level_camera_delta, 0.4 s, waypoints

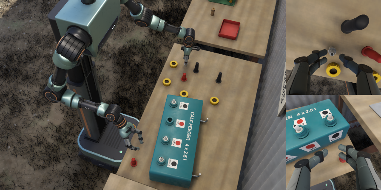R -65 1513 763, 52 76 -38, -59 0 -81, 26, tips 0 -22 146, 12 21 147, -12 21 146. L 254 1625 1462, -1 100 0, -15 0 -99, 30, tips 0 23 146, 12 -23 146, -12 -23 147. Base. Camera 1685, -2 81 58, 100 3 0

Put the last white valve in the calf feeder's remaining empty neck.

R500500500500500500501t500500500i500501500m500500500 L499519499500500500483t500490500i500508500m500509500 B500500500
